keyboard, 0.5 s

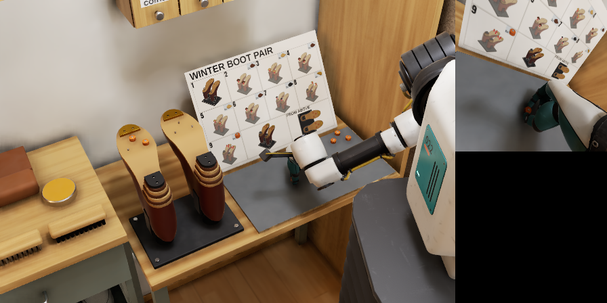R 132 1149 1128, 0 100 0, -4 0 100, 5, tips 15 32 124, 16 61 124, 7 44 67, -10 41 60, -21 40 54. Base. Camera 1912, -3 68 73, 100 4 0

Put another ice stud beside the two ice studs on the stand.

> r11 w1 x5 thumb 0 2 1 index 0 -1 -1 ring -1 1 -1
